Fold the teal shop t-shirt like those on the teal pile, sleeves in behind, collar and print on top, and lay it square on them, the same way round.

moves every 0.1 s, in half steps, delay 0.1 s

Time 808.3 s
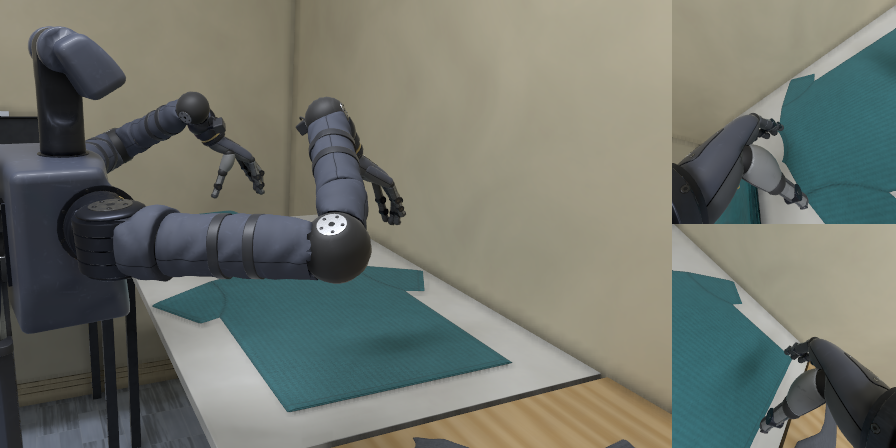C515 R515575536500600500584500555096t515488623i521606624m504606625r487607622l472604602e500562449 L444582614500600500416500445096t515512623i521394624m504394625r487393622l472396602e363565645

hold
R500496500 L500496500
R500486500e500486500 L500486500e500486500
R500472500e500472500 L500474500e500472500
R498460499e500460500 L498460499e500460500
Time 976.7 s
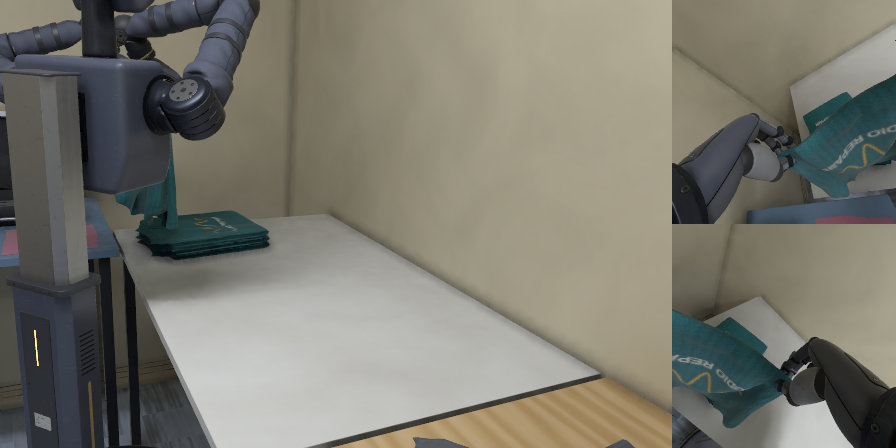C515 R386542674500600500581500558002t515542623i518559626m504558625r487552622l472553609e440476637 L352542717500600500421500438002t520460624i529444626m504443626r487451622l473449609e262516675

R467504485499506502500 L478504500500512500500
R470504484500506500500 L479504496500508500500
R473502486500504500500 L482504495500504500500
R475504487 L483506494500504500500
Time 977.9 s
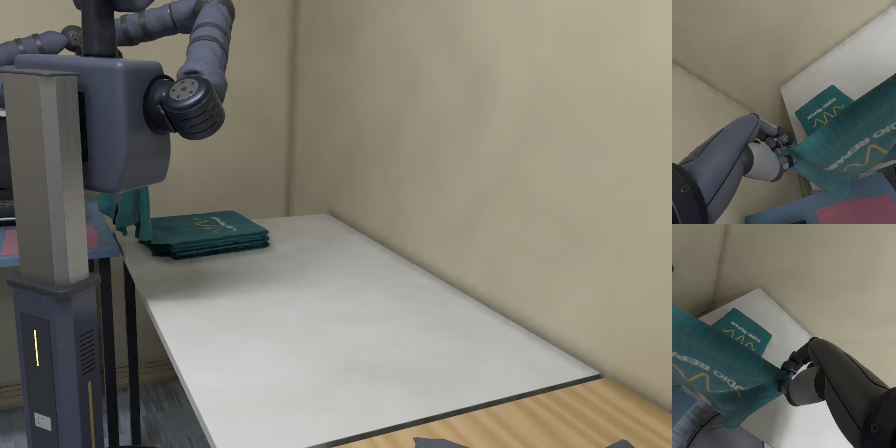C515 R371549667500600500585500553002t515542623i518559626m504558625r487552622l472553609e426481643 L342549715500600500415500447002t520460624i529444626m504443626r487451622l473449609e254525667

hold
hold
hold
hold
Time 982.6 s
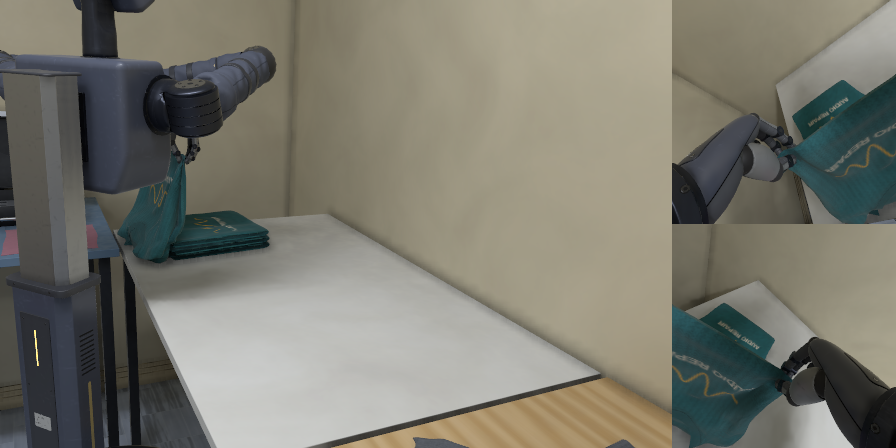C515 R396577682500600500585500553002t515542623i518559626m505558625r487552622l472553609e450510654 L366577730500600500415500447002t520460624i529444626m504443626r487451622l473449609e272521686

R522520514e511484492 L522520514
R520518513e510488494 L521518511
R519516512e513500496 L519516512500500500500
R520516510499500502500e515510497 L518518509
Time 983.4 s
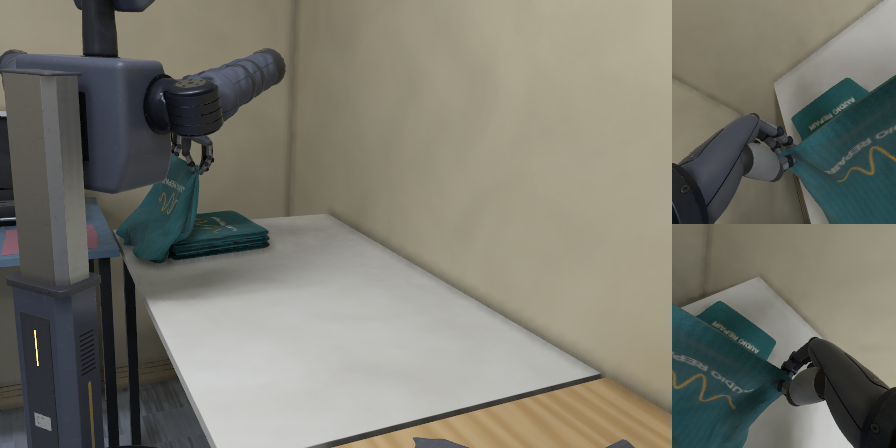C515 R405585688498600499585502553002t515542623i518559626m505558625r487552622l472553609e456511652 L375585735498600499415498447002t520460624i529444626m504443626r487451622l473449609e281521693

R512510508 L512510508499500502500
R511508506 L510508507
L507506504
R503502499
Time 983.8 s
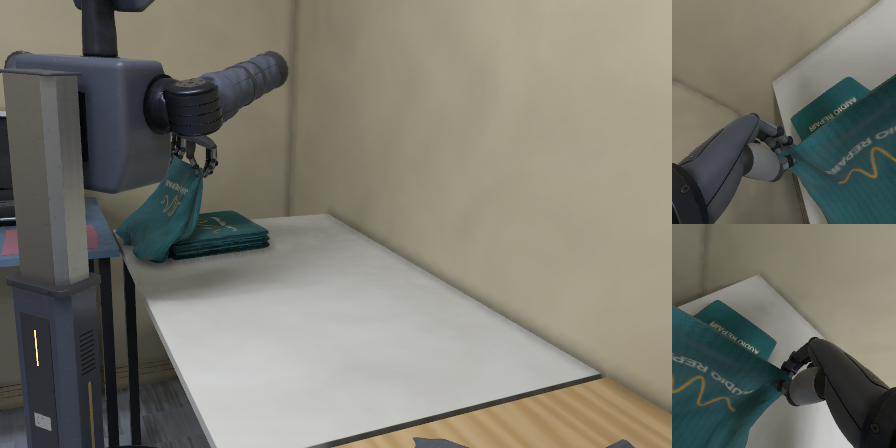C515 R407587689497600498585503552002t515542623i518559626m505558625r487552622l472553609e458513651 L377587737497600498415496447002t520460624i529444626m504443626r487451622l473449609e285521695

hold
hold
hold
hold
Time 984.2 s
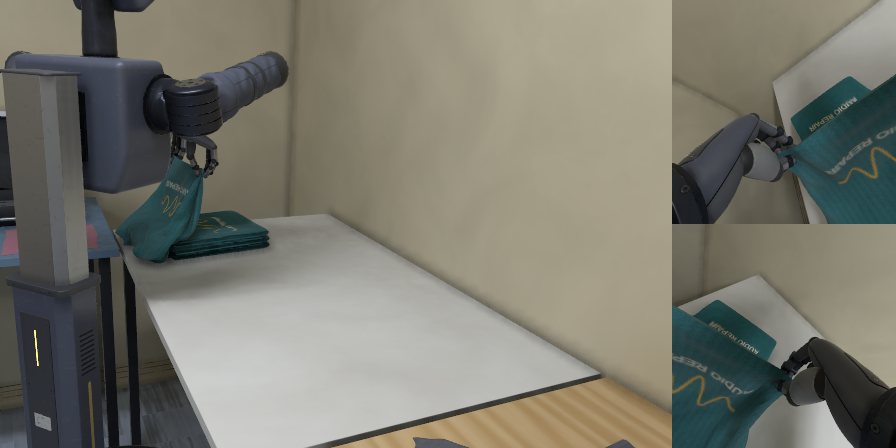C515 R407587689497600498585503552002t515542623i518559626m505558625r487552622l472553609e458513651 L377587737497600499415497447002t520460624i529444626m504443626r487451622l473449609e285522695

hold
hold
hold
R504504505 L505504503
R512510508 L512510506
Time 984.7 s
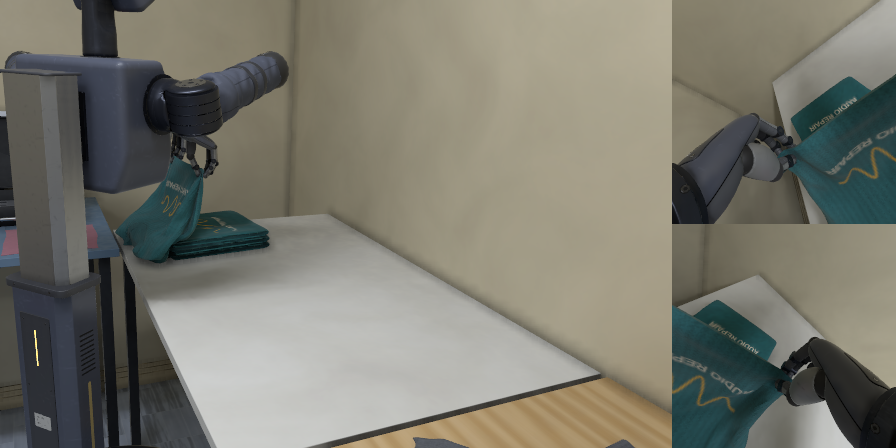C515 R407587689497600498585503552002t515542623i518559626m505558625r487552622l472553609e458513651 L377587737497600499416497447002t520460624i529444626m504443626r487451622l473449609e285522695

R518514509500498500500 L516514508
R518516509 L520516510498502499500
R517518511 L520518510
R519520512499500502500 L520520510
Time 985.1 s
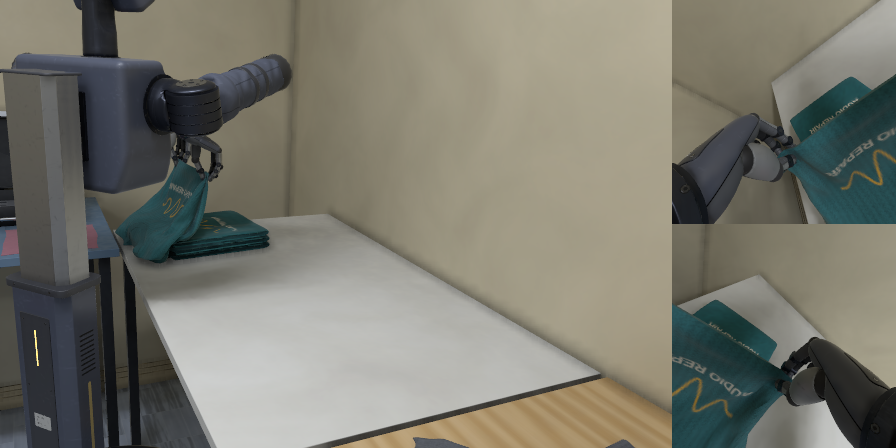C515 R410591691497600498585503553002t515542623i518559626m505558625r487552622l472553609e460515651 L380591739497600498415496447002t520460624i529444626m504443626r487451622l473449609e288523697

R522520514 L520520513
R524520515 L524522515
R526524516 L527522514
R527526514 L527524514
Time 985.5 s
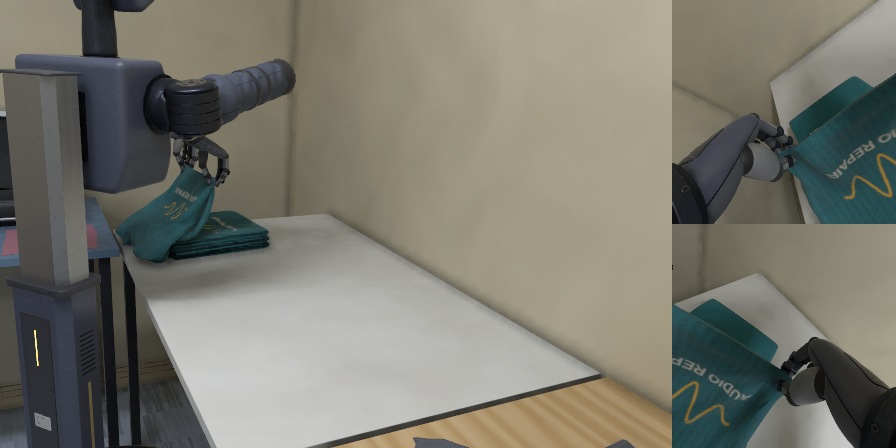C515 R415595694497600498584504553002t515542623i518559626m505558625r487552622l472553609e463517650 L385595742497600498415496447002t520460624i529444626m504443626r487451622l473449609e294525700

R526524516501500503500 L526524516
R526524516 L526524516499500502500
R528526516499500502500e512510495 L528526516
R529528517e509508496 L528528516499500502500
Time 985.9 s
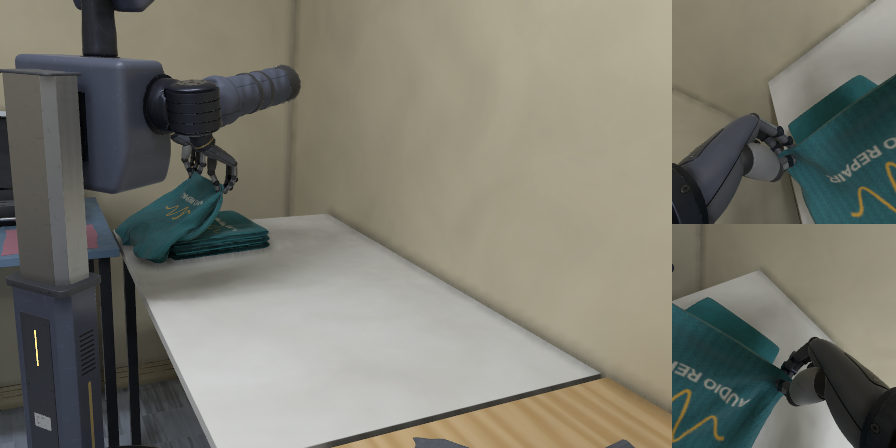C515 R420601698495600498584505554002t515542623i518559626m505558625r487552622l472553609e466521649 L391601745496600497415495447002t520460624i529444626m504443626r487451622l473449609e301528702

R528526516499500502500 L528528516
R528526516 L527526518501500503500
R528526516499500502500 L528526516e541508508
R528528515 L526526516499500502500
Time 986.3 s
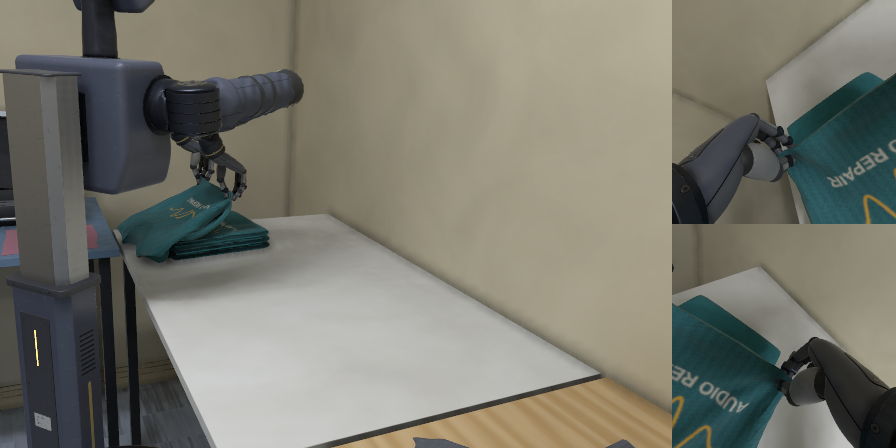C515 R426607702494600497584507554002t515542623i518559626m505558625r487552622l472553609e468523648 L396607749495600497415494447002t520460624i529444626m504443626r487451622l473449609e309532704

R527526514499502502500 L526524516499500502500
R524524515499502502500 L524524515499500502500
R522522514499500502500 L524524515
R522522514 L522522514499500502500
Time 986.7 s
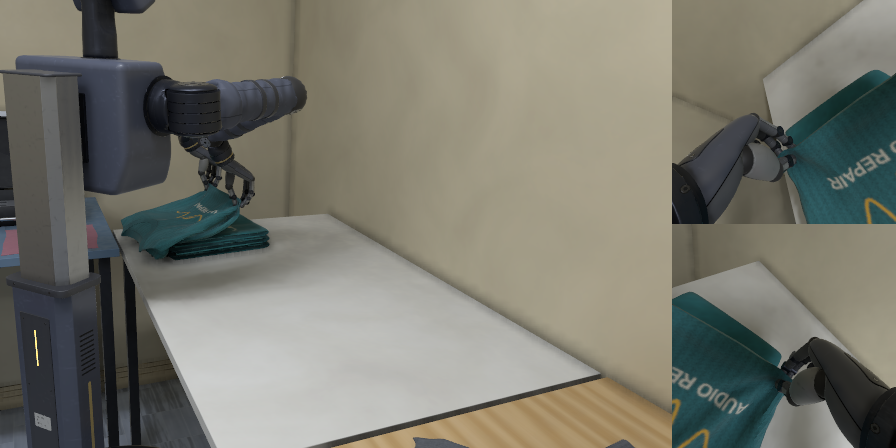C515 R431612705493600496584508553002t515542623i518559626m505558625r487552622l472553609e470527647 L402612752493600496415492447002t520460624i529444626m504443626r487451622l473449609e318535705

R522522514499500502500 L520520513
R521520511 L520518513
R520516510 L517518511499500502500
R516516508499500502500 L516516508
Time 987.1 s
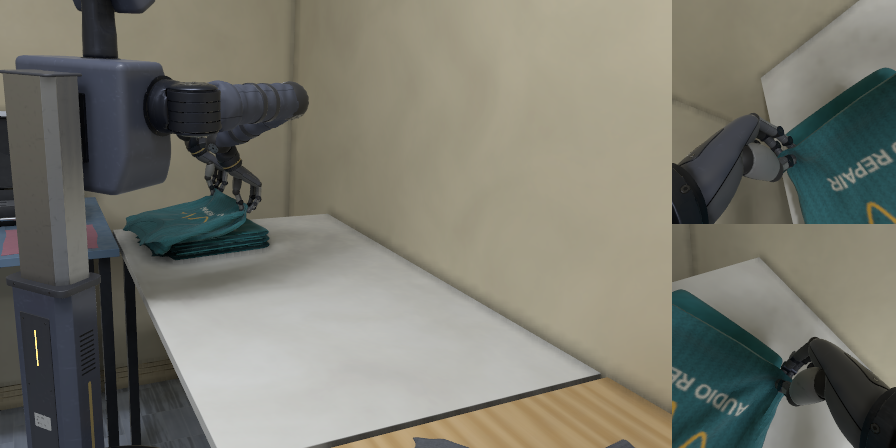C515 R436617707492600495584510553002t515542623i518559626m505558625r487552622l472553609e472531647 L406617755493600495415491448002t520460624i529444626m504443626r487451622l473449609e325539705

R514516507e499502502 L514516507
R512512508 L512512506
R506506505 L507506504
hold
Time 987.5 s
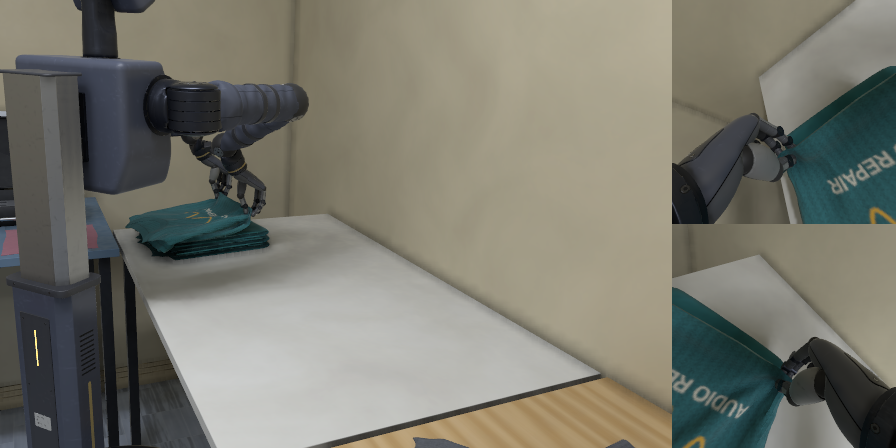C515 R439620709491599494584510553002t515542623i518559626m505558625r487552622l472553609e472532647 L409620756492600494415490448002t520460624i529444626m504443626r487451622l473449609e330542705

L499500502
L500500500
hold
hold
R504502502 L503502504499500502500
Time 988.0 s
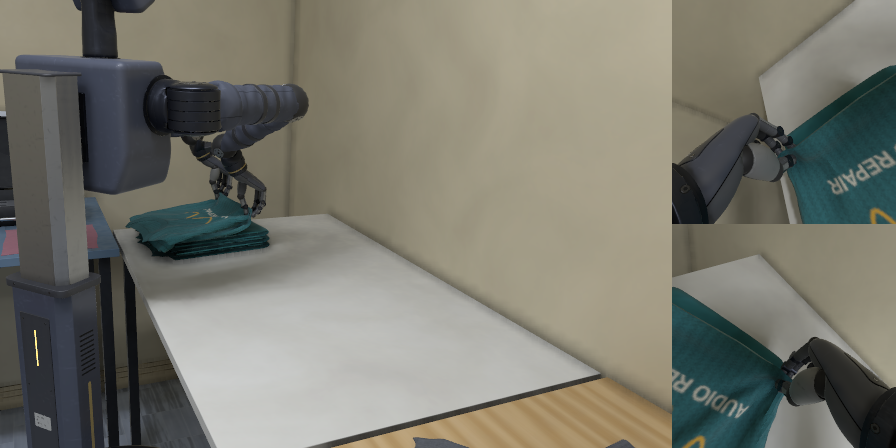C515 R439620709491599494584510553002t515542623i518559626m505558625r487552622l472553609e472532647 L409620757492600495415490447002t520460624i529444626m504443626r487451622l473449609e330543704

R507506504 L506506505
R510510507499500502500 L509510505
R512512508 L510512507
R512512508 L512512511499500502500
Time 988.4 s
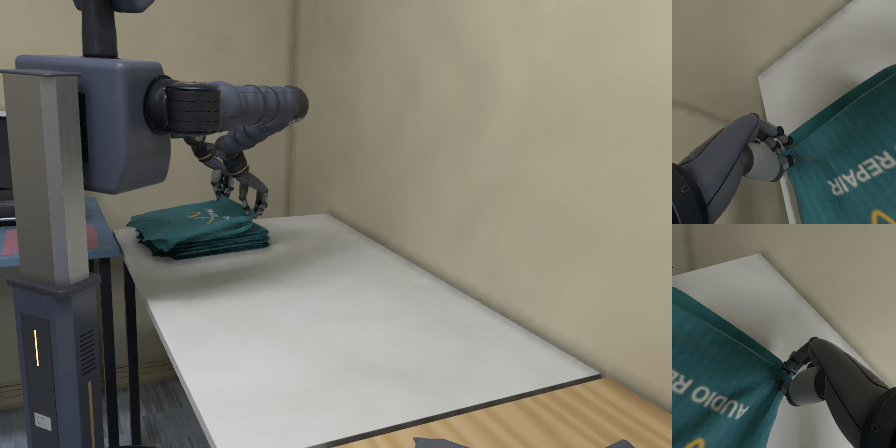C515 R440621710491599494584511553002t515542623i518559626m505558625r487552622l472553609e472533646 L410621758491599494416489447002t520460624i529444626m504443626r487451622l473449609e333544704

R512514508500502500500 L515514510
R513514509499502502500 L515514510501500503500
R515512510 L515514510
R515512510 L515512510
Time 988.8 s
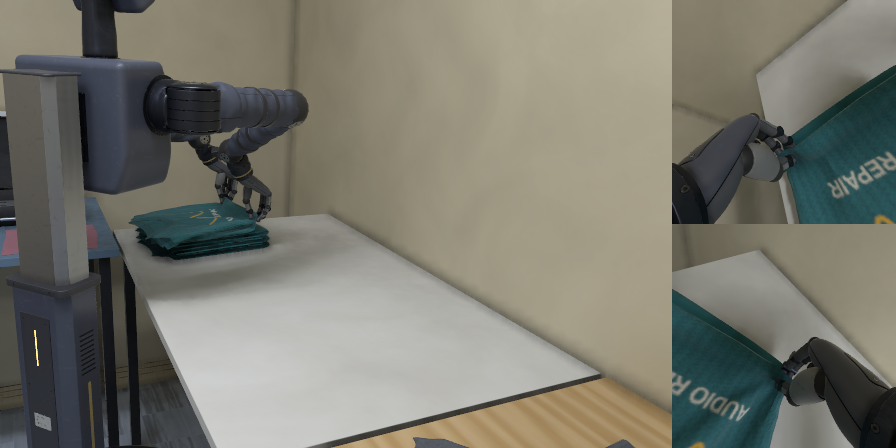C515 R443624712490599494584512552002t515542623i518559626m505558625r487552622l472553609e472535646 L413624760489599494416488447002t520460624i529444626m504443626r487451622l473449609e339548702

R514512507499500502500 L514512512499500502500
R513510509 L512510511
R513508509 L512510508499500502500
R510508507 L512508508
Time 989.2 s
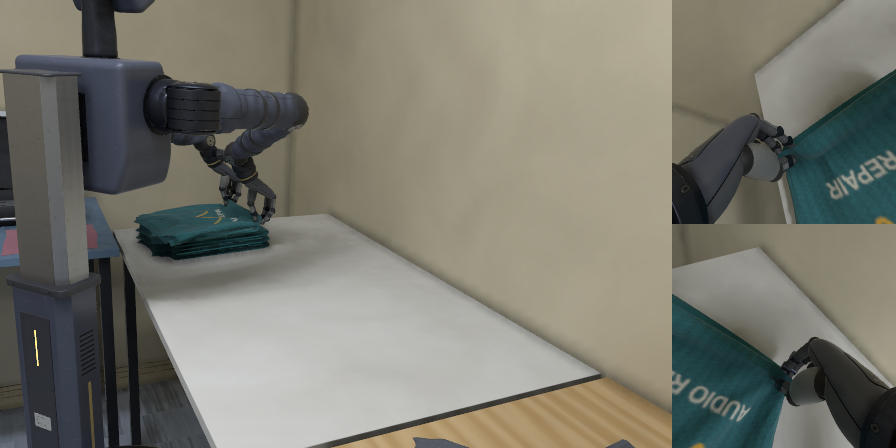C515 R446627714489599493584513552002t515542623i518559626m505558625r487552622l472553609e472537646 L416627762489599493416487447002t520460624i529444626m504443626r487451622l473449609e348551699

R506506505499500502500 L509508505
R505504503 L505504503
hold
hold
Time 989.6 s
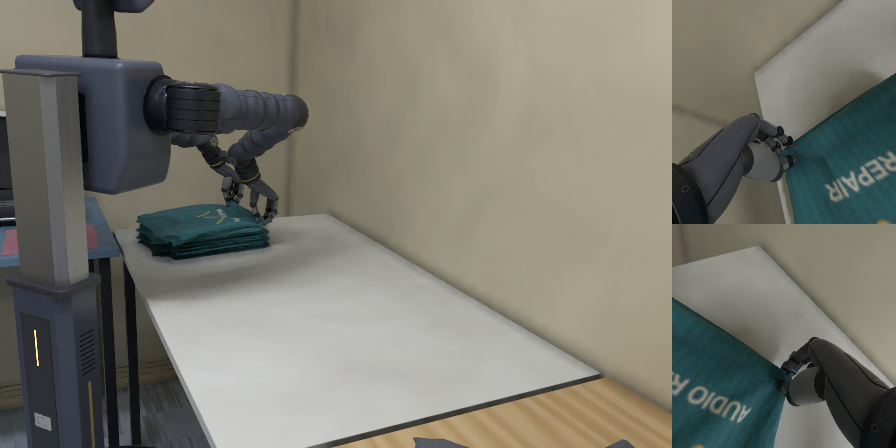C515 R447628715488599493584514553002t515542623i518559626m504558625r487552622l472553609e472538646 L417628763488599493416486447002t520460624i529444626m504443626r487451622l473449609e355553696

hold
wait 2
Rt504529485i502479492 L500500500499500502500t500468484
R502500501t503519491i502485494m500493497r500502500l500502500 Lt498478490i492514494m500507496r500497500l499497500
Rt501504499i502494498m500498499r500505500l500505500 L502500501t496494498i493506497m500502498r500493500l499493500
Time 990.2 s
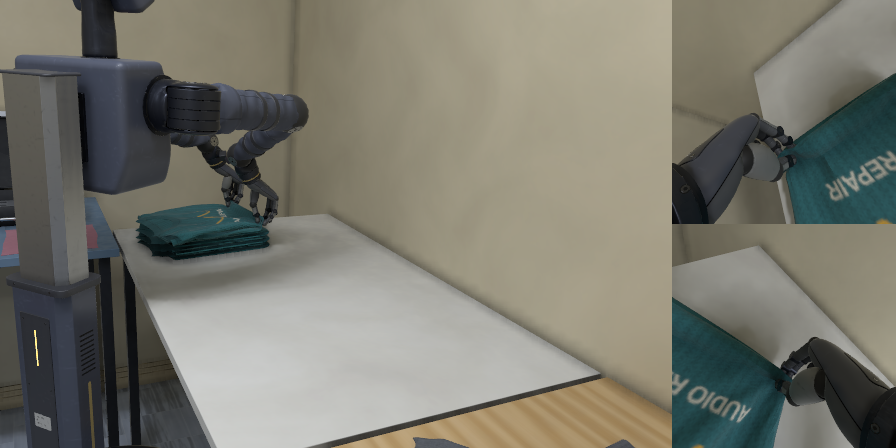C515 R447628715488599493584514553002t515541623i519559626m505558625r487552622l472553609e472538646 L417628763487599492416485447002t520460624i528444626m504443626r487451622l473449609e355553696

Rt500495501i501499499m499500500r500506500l500506500 Lt495503500i494499499m500499499r500493500l500494500
Rt499495501l500505500 Lt496504501m501499500r500494500l501494500
Rt499496501i501499500 Lt497503500i497500499l500496500
Rt499494501i501502500m500502500r500504500l500504500 Lt498504500i498498499m500497500r500495500l500494500
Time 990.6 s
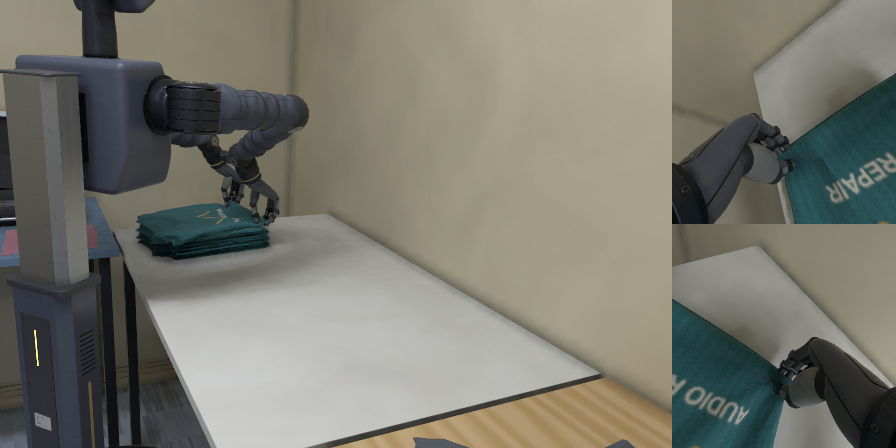C515 R447628715488599493584514552008t515536624i521559625m504559626r487558622l472560609e472538646 L417628763487599492416485448009t516465625i521441626m504442626r487443622l473442609e356553696

Rm501503499 Lm500497499
R500498500t500496500 Lt499503500i500498500
Rm500501500 Lt500501500
Rt500496499i500503500m500503500r500503500l500503500 Lt500502500i501497501m500497501r500497500l500497500
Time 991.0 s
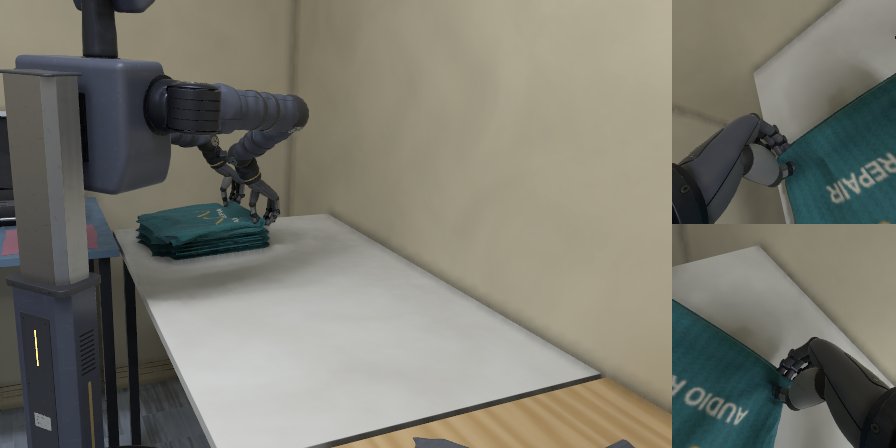C515 R447627715488599493584514552015t515531625i521561625m504561625r487561622l472563609e472538646 L417628763487599492416485448015t514469625i520439625m504439625r487439622l472437609e356553696

Rt500499499 L500498500t501501500
Lm500498500
Rt500501500
Rt500498500i500503500m500503500r500503500l501503500 Lt500503500i500497500m500497500r500497500l500497500
R500498500
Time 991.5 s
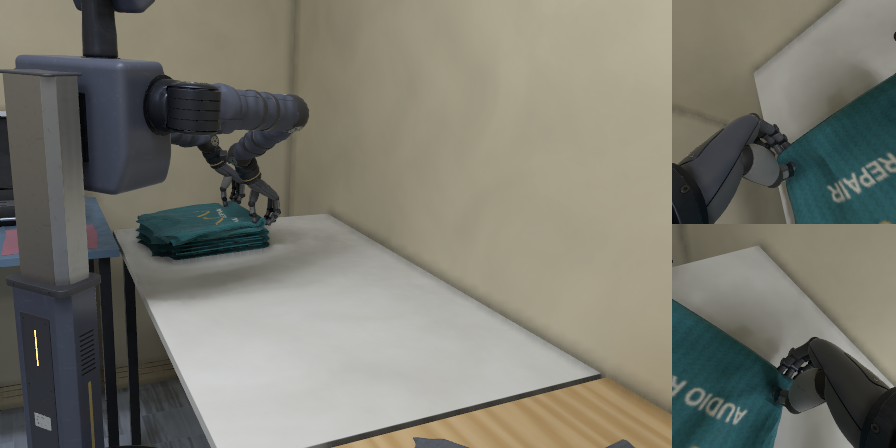C515 R447627715488599493584514552019t515529624i521564625m504564625r487564622l472566609e472538646 L417628763487599492416485448019t515470624i521436626m504436625r487436622l472434609e356553696

L500498500
Rl500501500
Rt500497500i499503500m500503500r500503500l500504500 Lt500504500i500497500m500497500r500497500l500497500
hold
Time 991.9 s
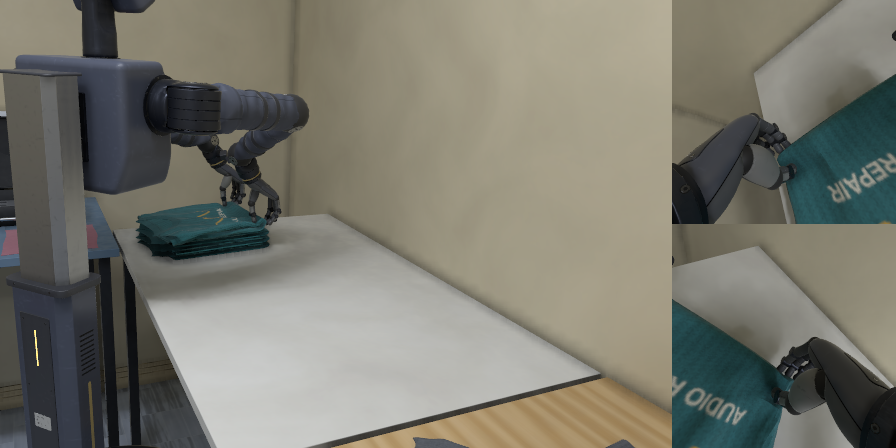C515 R447627715488599493584514552024t515528624i521567625m504567625r487567622l473569609e472538646 L417627763487599492416485448025t515473624i521433626m504433626r487433622l472431609e356553696

Ri500502500 L500498500
Lt500501500
R500498500t500496500i500503500m500503500r500503500l500503500 Lt500503500i500497500m500497500r500497500l500497500
hold
hold
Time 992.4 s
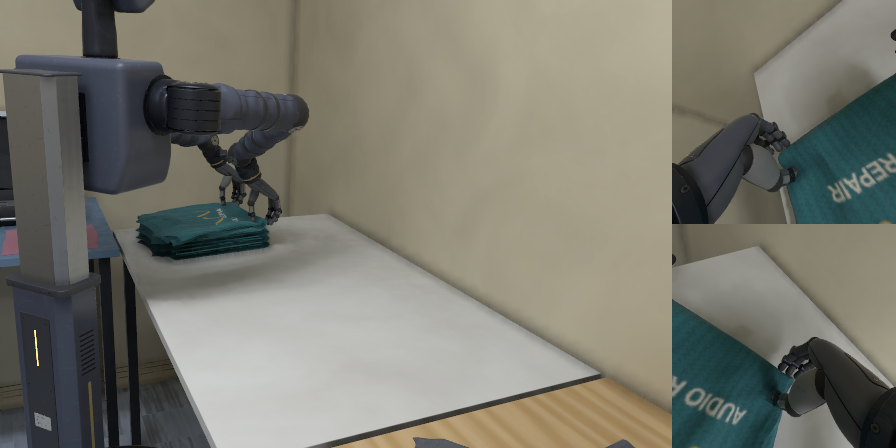C515 R447627715488599493584514552033t515523624i521571625m504571625r487571622l473574609e472538646 L417627763487599492416485448033t515477624i521429626m504429626r487429622l472427609e356553696

Ll500499500
Rt501497501i500503500m500503501r500503499l500503500 Lt500504500i500497500m500497500r500497500l500496500
L502498501
R500498500t500498500m500502500 Ll500498500
Ri500501500r500501500
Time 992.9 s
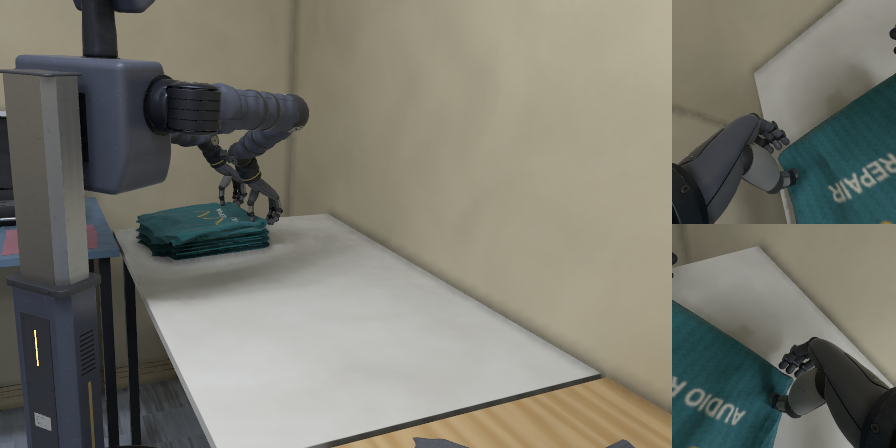C515 R447627715488599493584514552040t515519625i521574626m504574626r487574621l473577609e472538646 L417627763487599492416485448040t515481624i521426626m504425626r487425622l472423609e357553696

R500498500 L498498499
R500492500501500498500 L498492499501500498500
R500484500 L500484500
R498478499501500498500 L500478500
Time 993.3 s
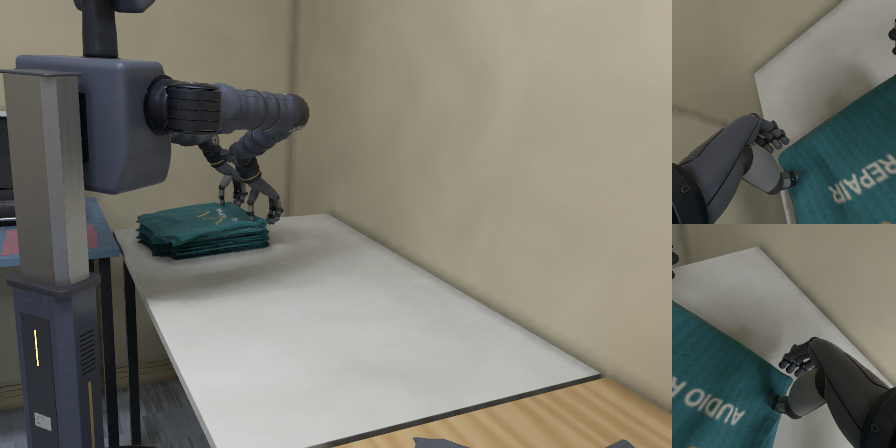C515 R448626715488599493584514552041t515519624i521575626m504575625r487575621l473578609e472538646 L417626763488599493416486448042t515482624i521425626m504425626r487425622l472422609e355553696

R500476500501500498500 L499476497499500497500
R500474500501500498500 L499472497
R498472499501500498500e503478499 L498472499501500498500
R498472499501500498500e503478499 L498474499501500498500
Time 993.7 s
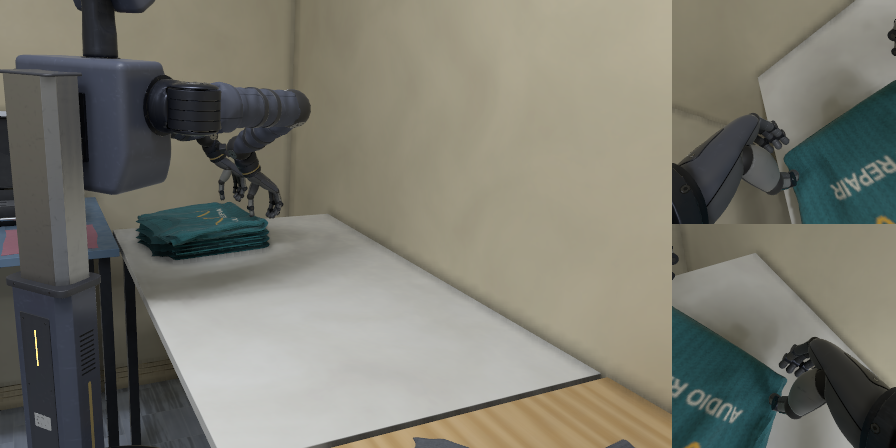C515 R447621715490599493584512553041t515519624i521575626m504575625r487575621l473578609e473535646 L417621763489599493416487448042t515482624i521425626m504425626r487425622l472422609e350549699

R501476498501500498500e503482499 L498476499501500498500
R501480498501500498500 L498478499501500498500
R500484500 L501484498501500498500
R500492500 L500492500
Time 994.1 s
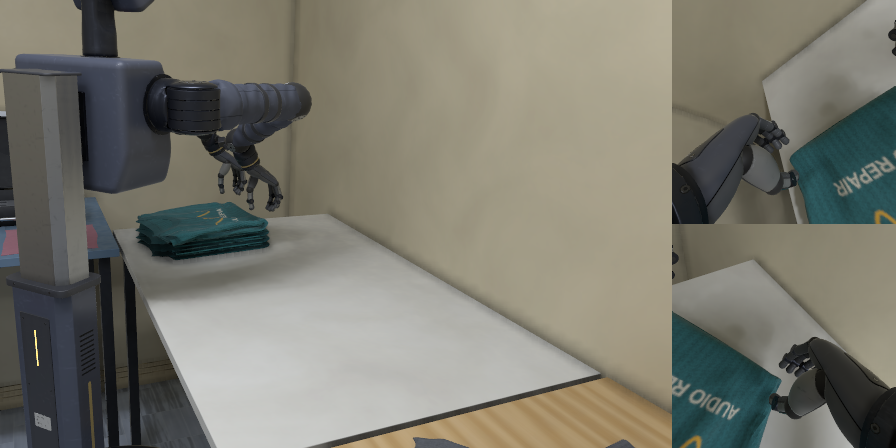C515 R447616715491599494584511553041t515519624i521575626m504575625r487575621l473578609e474531645 L417616763490599494416489447042t515482624i521425626m504425626r487425622l472422609e346546701

hold
hold
hold
R493490496501500498500t500497500i500503500m500503500r500503500l500503500 L494490495501500498500t500502500i500497500m500497500r500497500l500497500
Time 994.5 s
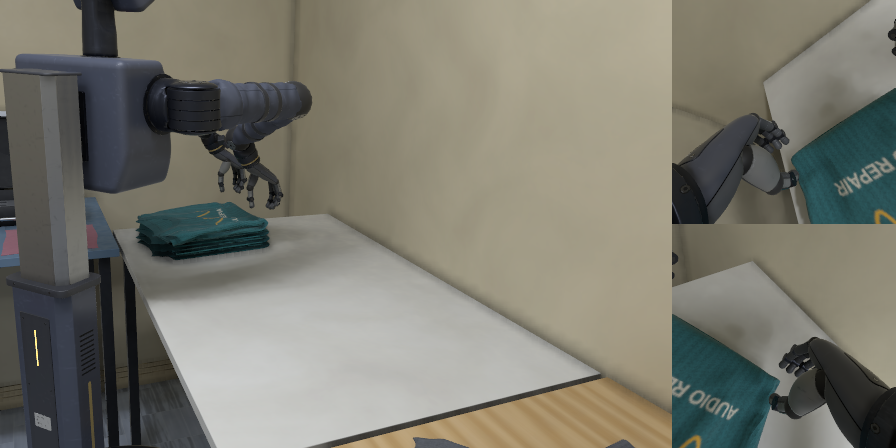C515 R447615715491599494584510553041t515519624i521575626m504575625r487575621l473578609e474530645 L417615763491599494416489447042t515482624i521425626m504425626r487425622l472422609e345545701

R487478491t500496500i500504500m500504500r500504500l500504500 L488478492t500503500e465472511
R481468488502500496500t500495500i500505500m500505500r500505500l500504500 L483468489502500496500t500505500i500495500m500496500r500495500l500496500e456466516
R481466488502500496500l500503500 L481466485502500496500t501503500i500497500r500497500
R478464486502500496500t500496500i500504500m500504500r500504500l500504500 L478464486502500496500t501505500i500495500m500495500r500495500l500495500
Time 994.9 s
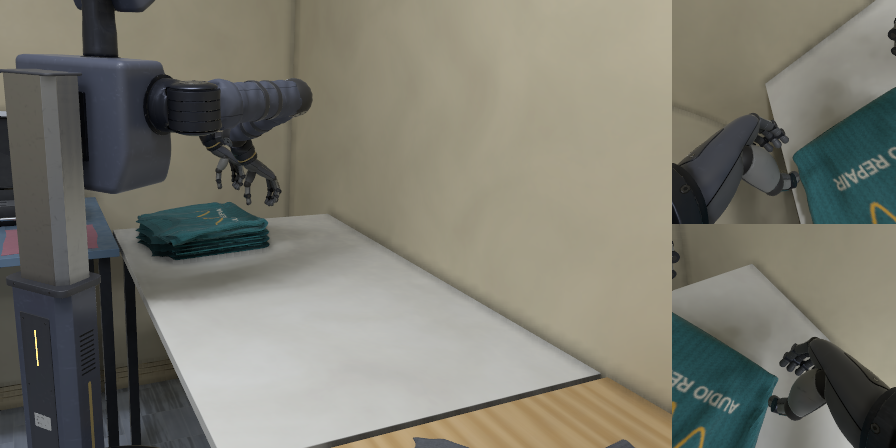C515 R445611714493600495585509553049t515515624i521579626m504579625r487579621l473581609e474528645 L415611762492600495416491447048t514485624i521422626m504422626r487421622l472419609e339541704

R474462484t500496500r500503500 L476462485502500496500t500503500i500497500m500497500r500497500l500497500
R471460483501500498500t500495500i500504500m500504500r500505500e492470503 L473460482t500505500i500495500m500495500r500495500l500495500
R468460479502500496500l500503500e493468501 L469460477501500498500
R465460477t500495500i500505500m500505500r500505500l501502500e490468502 L465458477501500498500t500505500i500495500m500495500r500495500l501499500
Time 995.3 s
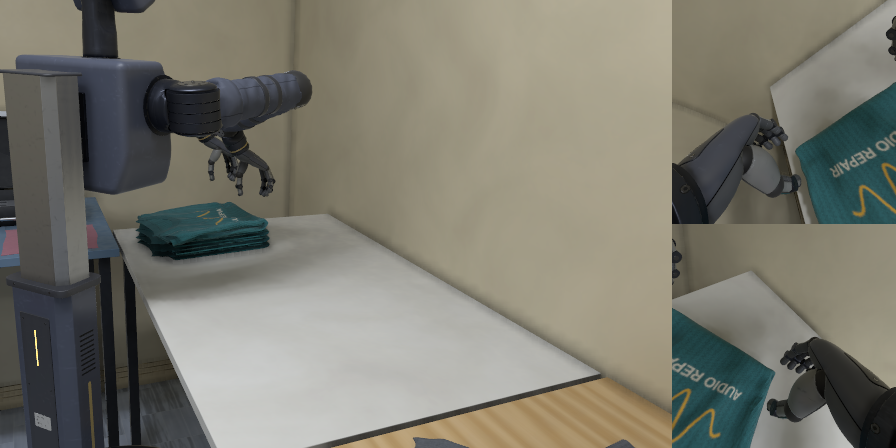C515 R440603711494600496585507553058t515510624i521583626m504583625r487584621l472585609e473523645 L410603759495600496415493447058t515489624i521417626m504417626r487416622l472413610e328534705

R463460476501500498500t500497500r500503500l500503500e490474502 L461460475501500498500l501498499
R458460476t500495500i500505500m500505500r500505500l500503499e490476502 L461460475501500498500t500505500i500495500m500495500r500495500l500495498
R457460473r500503500l500503499e487478504 L457462473t500504500
R456462473t501495500i500505500m500505500r500505500l500505498e484476505 L456462473t500505500i500496500m500495500r501495500l500497499
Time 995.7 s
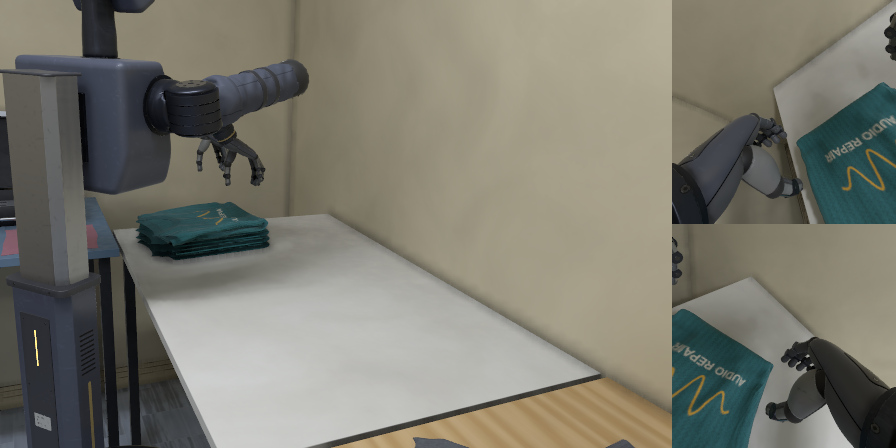C515 R432595706496600498585504553068t514505624i521589626m504589625r487589621l472590609e471517645 L403595754496600498415496447069t515495624i521411626m504411626r487411622l473410609e316527705

R454462472 L455462470500500500500t500505500i500496500m500496500r501496500l500498499
R452464471501500498500t500495500i500505500m500505500r500505500l499507497 L453464469t500505500i500496500m500495500r500496500l500497499
R450466470l499505498 L451466468t500505500i500495500m500496500r500496500l500495498
R451470468t500495500i500504500m500505500r500504500l499506497 L452468471t500504500m500496500r500496500
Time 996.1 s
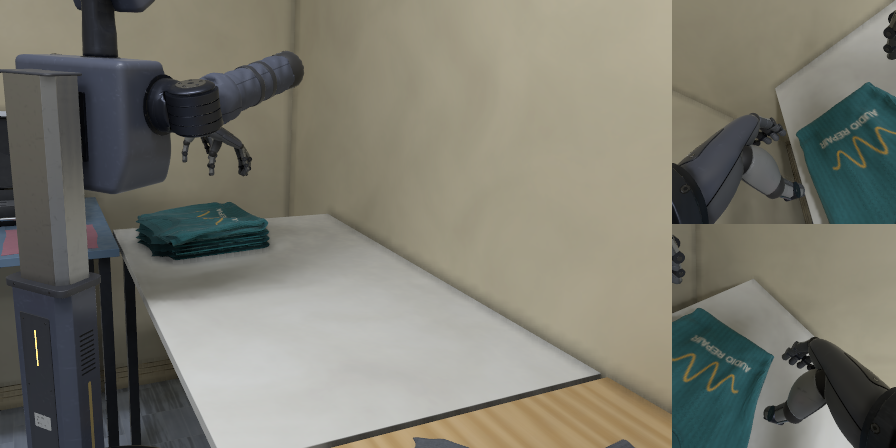C515 R423587700497600498585504553079t515500624i521594626m504594625r487595621l473593608e467512647 L393587747496600498415496447081t515501624i521406626m504406626r488405622l472405607e303522702

R452472471t500496500i500503500r500504500 L454470472t500504500i500495500m500495500r500495499l500496498
R456476473t500495500i500504500m500504500r500505500l500505497 L454476472498500499500t500503500
R457478473i500503500m500504500l500506497e473482509 L456478473t500504499i500496499m500495499r500495500l500496498e452488475
R459480474t500496500i500504500m500505500r501504500e474482507 L459480474500500500500t500503499
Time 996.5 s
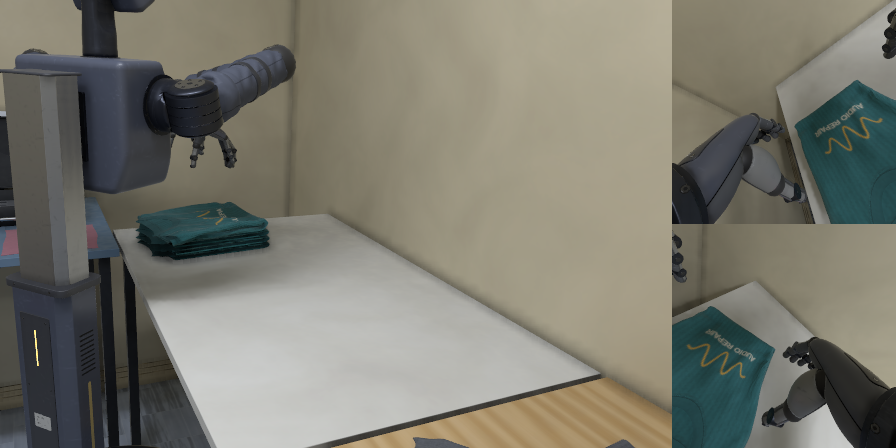C515 R412581694497600499585503553091t515494624i521600626m504599625r487600621l473596606e462509648 L383581741497600498415496447093t515507624i521399626m504400626r488400621l472400605e291520698

R461482475t500497499i500503499m500504500r501504500l499506497e474486507 L463482476t500505499i500496499m500495500r500495500l500497498
R466486478t500496499i500503499m500504500r500504500l499505497 L466486478
R473490482i500503499 L471490483l500498499
R485494490 L483494489
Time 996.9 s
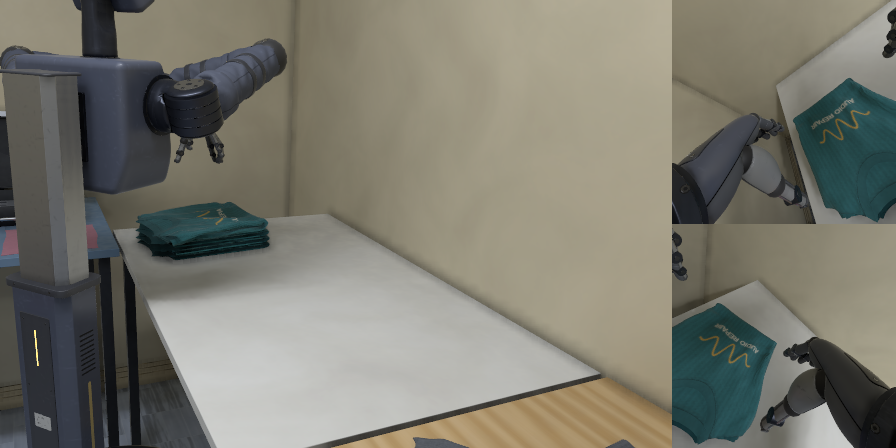C515 R404577688497600498585503553096t515489623i521602625m504605626r488606621l472602603e457506650 L374577736497600499416497447096t515512623i521396625m504394625r487394622l473398604e282518693

R495498497
hold
hold
hold
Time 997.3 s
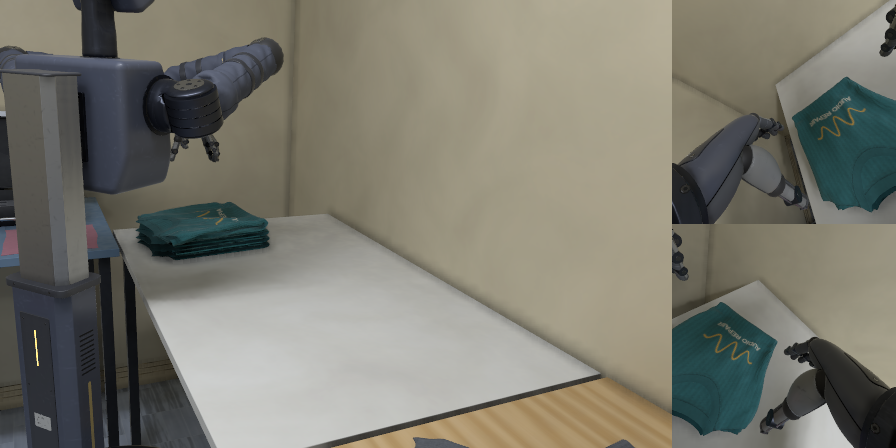C515 R402576687497600498585503553096t515487623i521605624m504606626r487607621l473601604e455505650 L372576735497600498415497447096t515512623i521395624m504394626r487393621l472396602e280519692

hold
hold
hold
hold
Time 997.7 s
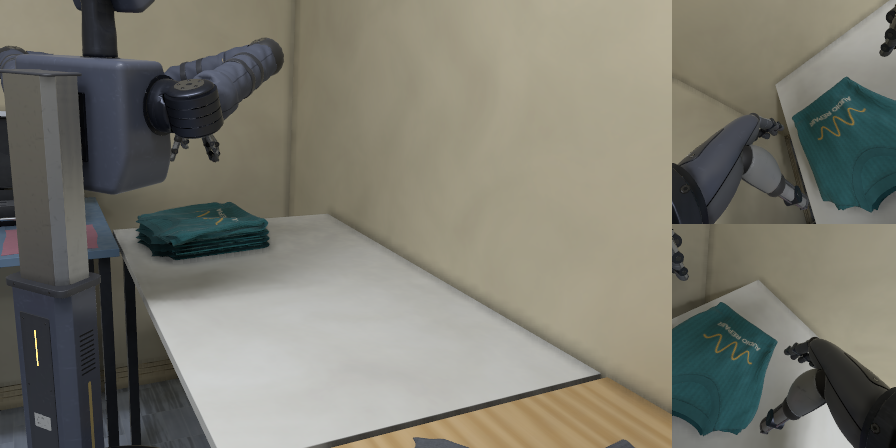C515 R402576687497600498585503553096t515487623i521605624m504606626r487607621l473601604e455505650 L372576735497600498415496447096t515512623i521395624m504394626r487393621l472396602e280519692

hold
hold
L500498500
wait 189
Le499516502
Le496536503
Le496546503
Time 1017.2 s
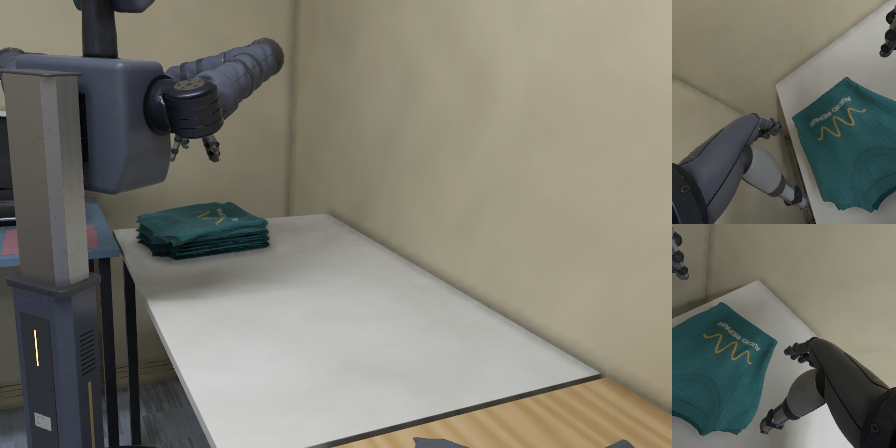C515 R402576687497600498585503553096t515487623i521605624m504606626r487607621l473601604e455505650 L372576735497600498415496447096t515512623i521395624m504394626r487393621l472396602e280520692

Le498546504
Le498548504
Re499496502 Le501546503
Re500500500 Le502546501
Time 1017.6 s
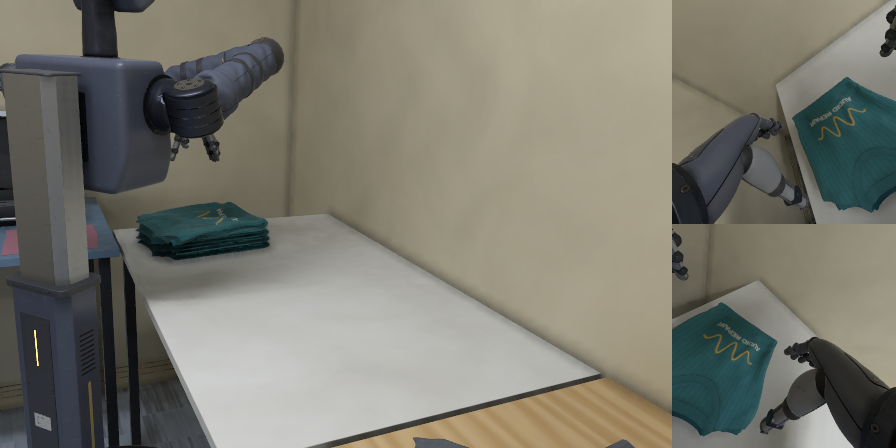C515 R402576687497600498585503553096t515487623i521605624m504606626r487607621l473601604e455505650 L372576735497600498416496447096t515512623i521395624m504394626r487393621l472396602e279529693

Le506548501
Le504546500
Le509546500
Le512548499
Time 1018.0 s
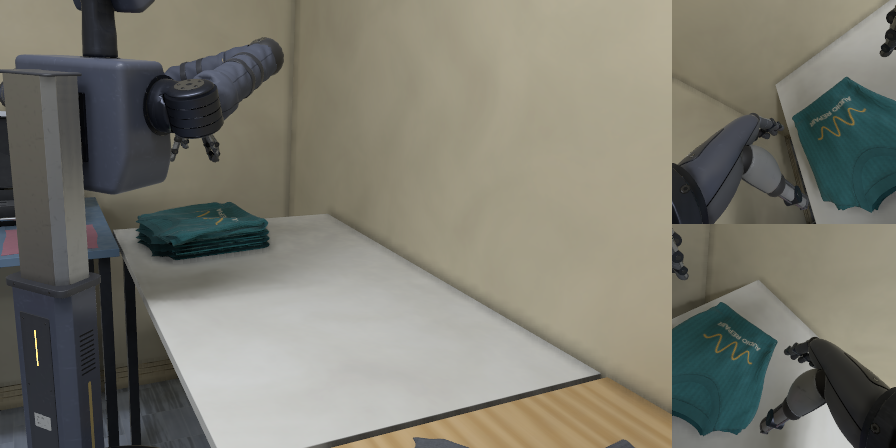C515 R402576687497600498585504553096t515487623i521605624m504606626r487607621l473601604e455505650 L372576735497600498415497447096t515512623i521395624m504394626r487393621l472396602e280539693

Le514550498
Le517552498
Le520554497
Le524554497
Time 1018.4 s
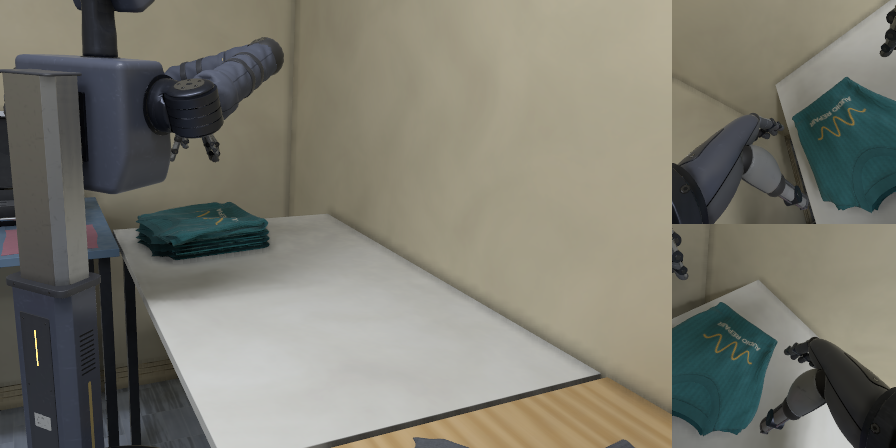C515 R402576687497600498585503553096t515487623i521605624m504606626r487607621l473601604e455505650 L372576735497600498416497447096t515512623i521395624m504394626r487393621l472396602e283550692

Le527554496
Le534556495
Le539558493
L493502496501500498500e522546489
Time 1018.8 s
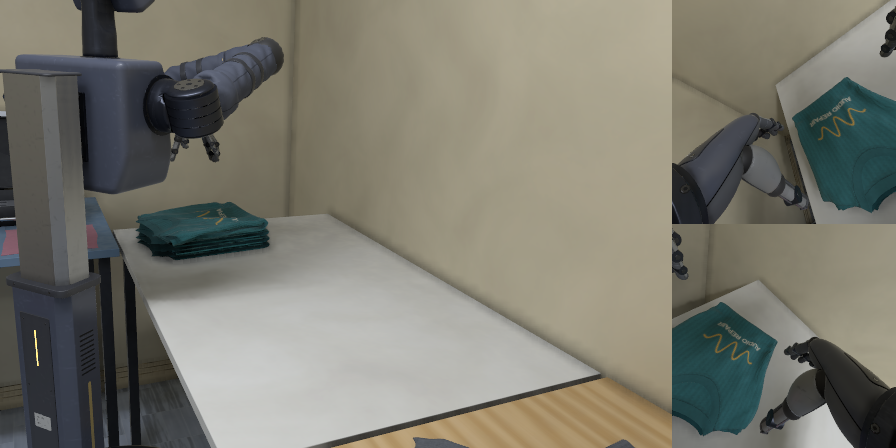C515 R402576687497600498585503553096t515487623i521605624m504606626r487607621l473601604e455505650 L372576735497600498416497447096t515512623i521395624m504394626r487393621l472396602e289562691

L479502493505502496500e490526481
L467504490505504494500
L460506486505504491500
L455508483506504489500
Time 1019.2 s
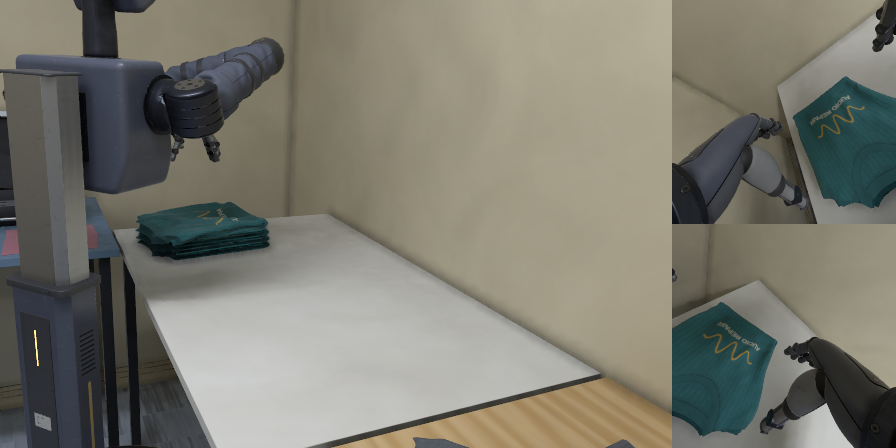C515 R402576687497600498585504553096t515487623i521605624m504606626r487607621l473601604e455505650 L368577733501600501415501448096t515512623i521395624m504394626r487393621l472396602e288568688

L452512484506504488500
L450516483506504488500
L448518482507506486500
L447520484507506486500
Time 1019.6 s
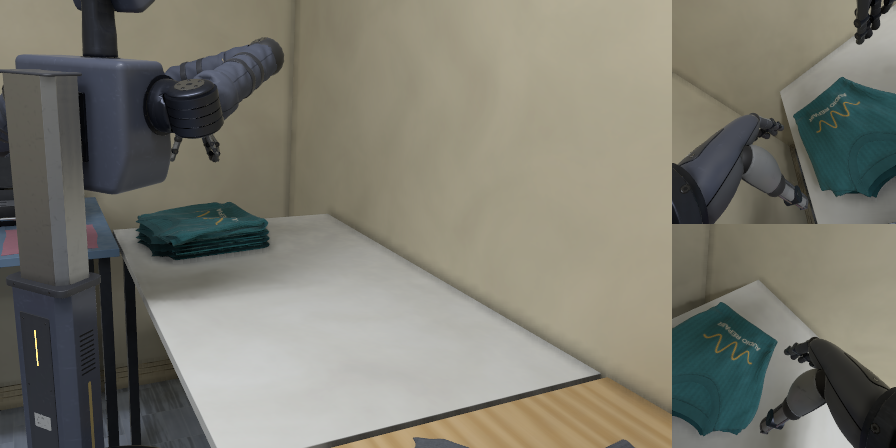C515 R402576687497600498585504553096t515487623i521605624m504606626r487607621l473601604e455505650 L358580730510599506414512451096t515512623i521395624m504394626r487393621l472396602e274569678

L447522484508506484500
L450526483509506482500
L453530482509506482500
L455532483507506481500
